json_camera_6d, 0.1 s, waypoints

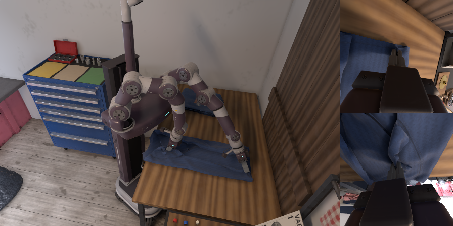R -4 221 1345, -30 63 72, -21 70 -69, 4. L 444 329 1250, 39 90 16, -16 24 -96, 4. Base. Camera 1865, 3 -77 -64
{"right": {"position": [-0.004, 0.221, 1.345], "rotation": [0.932, 0.354, 0.074, -0.209, 0.695, -0.688], "gripper": 0.004}, "left": {"position": [0.444, 0.329, 1.250], "rotation": [0.905, -0.351, -0.241, -0.161, 0.243, -0.957], "gripper": 0.004}, "base": [0.000, 0.000, 0.000]}

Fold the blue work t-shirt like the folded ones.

{"right": {"position": [-0.004, 0.221, 1.345], "rotation": [0.932, 0.354, 0.075, -0.209, 0.695, -0.688], "gripper": 0.002}, "left": {"position": [0.444, 0.329, 1.250], "rotation": [0.905, -0.348, -0.244, -0.160, 0.252, -0.954], "gripper": 0.000}, "base": [0.000, 0.000, -0.001]}
